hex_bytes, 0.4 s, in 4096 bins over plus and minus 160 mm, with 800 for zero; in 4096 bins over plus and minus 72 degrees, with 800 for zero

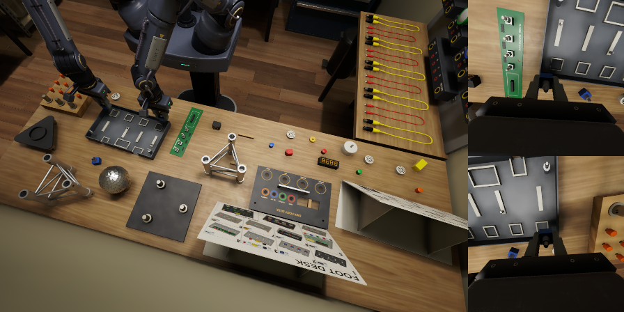R -516 781 569, 0 100 0, -95 0 31, 25. L -270 779 513, 0 100 0, -97 0 24, 25. Base. Camera 858, 3 92 40, 100 -3 0

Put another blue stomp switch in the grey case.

7E97A28AD800800800FFF87774A80F805802861FFF800800800
